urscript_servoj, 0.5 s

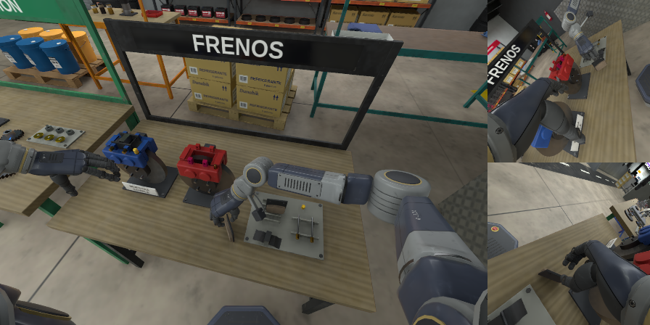R joints 18 65 -98 78 92 -53 -49, 411 56 110, 2 -6 -100, -22 97 -6, 18, tips 15 31 124, 24 64 125, 6 63 125, -10 40 66, -21 39 60. L joints -102 -62 123 73 99 -100 -78, 437 413 277, 11 -13 -99, -35 92 -16, 96, tips 15 12 123, 21 -106 124, 4 -106 125, -13 -107 122, -28 -104 102. Torso joints 644. Base. Head 0 49. Camera 112 2 742, 66 0 -75, 0 -100 0
servoj([0.3169, 1.1377, -1.7138, 1.3642, 1.6055, -0.9226, -0.8591]) # right
rq_move(208) # right
set_thumb([0.015, 0.031, 0.124]) # right
set_index([0.024, 0.064, 0.125]) # right
set_middle([0.006, 0.063, 0.125]) # right
set_ring([-0.010, 0.040, 0.066]) # right
set_little([-0.021, 0.039, 0.060]) # right
servoj([-1.7787, -1.0887, 2.1443, 1.2769, 1.7265, -1.7436, -1.3561]) # left
rq_move(0) # left
set_thumb([0.015, 0.012, 0.123]) # left
set_index([0.021, -0.106, 0.124]) # left
set_middle([0.004, -0.106, 0.125]) # left
set_ring([-0.013, -0.107, 0.122]) # left
set_little([-0.028, -0.104, 0.102]) # left
set_torso([0.644])
set_base([0.000, 0.000, 0.0000])
set_head([0.0008, 0.8499])

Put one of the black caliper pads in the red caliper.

servoj([0.3404, 1.0823, -1.6695, 1.2952, 1.7014, -0.9804, -1.0988]) # right
set_thumb([0.015, 0.030, 0.124]) # right
set_index([0.024, 0.063, 0.125]) # right
set_base([0.000, 0.000, -0.0003])
